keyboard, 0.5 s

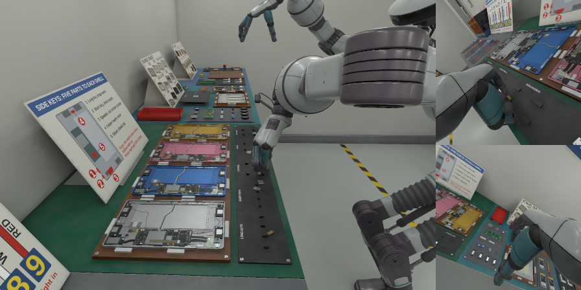R 182 84 1377, 0 100 0, -100 0 10, 119, tips 21 -14 152, 30 130 154, 6 130 155. L 137 432 791, -5 100 2, 45 0 89, 10, tips 24 -37 134, 26 -80 136, 9 -54 93. Base. Camera 444, 0 41 91, 100 1 0

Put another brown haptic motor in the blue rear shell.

L> d3 f2 w6 k1 q19 x1
